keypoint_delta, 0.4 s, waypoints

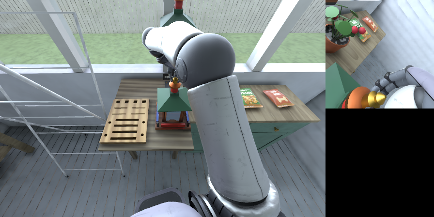R 60 347 454, 0 100 0, 100 0 -8, 19, tips 11 23 104, 20 55 105, 5 53 105, -8 36 47. Base. Head -15 51. Camera 1439, 0 78 63, 100 0 0

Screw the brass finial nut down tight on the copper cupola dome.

R499500503491501494510500503t500494500i500505500m500505500r500500500 B500500500
